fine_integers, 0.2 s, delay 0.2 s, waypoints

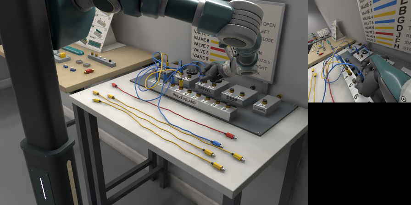R 448 -295 103, -22 75 -62, 96 28 0, 2, tips 17 35 106, 18 59 108, 6 45 62, -10 43 55, -22 42 50. Base. Camera -656 -643 600, 79 39 -46, 43 -90 -2
44796,-29522,10265,-13983,-18721,-6713,201,1736,3470,10631,1826,5867,10767,648,4476,6239,-1040,4288,5545,-2214,4219,5029,0,0,0

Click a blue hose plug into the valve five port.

43931,-27725,10257,-13905,-18750,-6688,52,1826,4318,10111,2022,5078,10354,649,4457,6288,-1074,4329,5607,-2175,4220,5034,-2,0,-2
